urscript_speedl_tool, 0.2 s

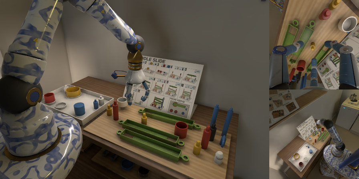R -1 403 718, -2 100 1, 48 0 88, 67, tips 0 -41 146, 36 20 147, -36 21 146. Base. Camera 554, 0 44 90, 100 0 0

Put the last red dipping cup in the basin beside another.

speedl(in_tool([-0.237, 0.028, 0.005, -0.02, 0.00, 0.04]), a=5)
rq_move(135)
set_thumb([0.000, 0.000, 0.000])
set_index([0.000, 0.000, 0.000])
set_middle([0.000, 0.000, 0.000])
set_base([0.000, 0.000, 0.00])
